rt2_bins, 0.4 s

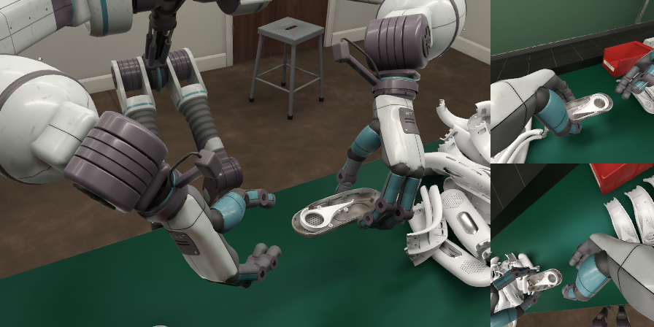R 875 -152 195, -32 88 -35, 46 -18 -87, 52, tips 22 21 153, 29 94 155, 6 94 154. L 877 9 183, -9 -40 -91, -100 3 9, 47, tips 22 -23 153, 30 -92 155, 6 -89 155. Camera 1297 -396 655, -73 37 -58, 45 90 1

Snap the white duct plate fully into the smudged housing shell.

0 128 127 119 151 166 98 144 128 129 128 128 129 128 128 129 128 128 128 128 128 128 128 186 128 128 128 128 128 128 128 128 128
